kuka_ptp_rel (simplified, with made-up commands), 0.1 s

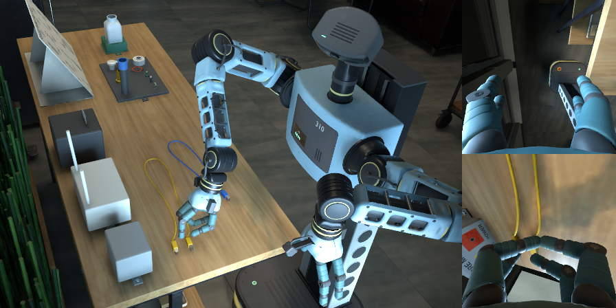R joints 121 6 -130 106 85 -41 -71, 475 32 862, 39 17 -91, -92 16 -36, 0, tips 19 -4 109, 19 8 109, -19 -6 120, -19 -38 131. L joints 20 109 1 121 -64 98 -60, 342 371 1040, 0 0 -100, 0 -100 0, 112, tips 19 66 131, 19 -66 131, -19 -66 131, -19 66 131. Torso joints 626. Base. Camera 817 835 1863, -37 -68 -64, -90 42 7

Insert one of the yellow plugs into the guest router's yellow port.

R: PTP_REL {A1 -0.86, A2 0.17, A3 0.10, A4 -0.16, A5 -0.99, A6 -0.26, A7 0.33}
L: PTP_REL {A1 0.10, A2 -0.01, A3 -0.05, A4 -0.02, A5 0.02, A6 0.05, A7 -0.03}
